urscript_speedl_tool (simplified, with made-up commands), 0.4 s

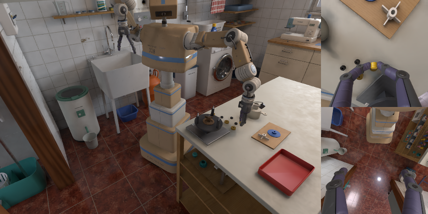R -240 317 1193, 0 100 0, 80 0 -60, 126, tips 0 -74 146, 0 74 147. L 427 642 788, -1 100 1, -26 0 -97, 10, tips 0 12 145, 0 -14 145. Base. Camera 702, -3 55 84, 100 5 0

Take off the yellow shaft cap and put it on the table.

right: speedl(in_tool([-0.001, 0.000, 0.000, 0.00, 0.00, 0.00]), a=5)
right: rq_move(0)
right: set_thumb([0.000, 0.000, 0.000])
right: set_index([0.000, 0.000, 0.000])
left: speedl(in_tool([0.047, -0.010, 0.095, 0.00, 0.01, -0.12]), a=5)
left: rq_move(255)
left: set_thumb([0.000, 0.003, 0.002])
left: set_index([0.000, -0.003, 0.002])
set_base([0.000, 0.000, 0.000])
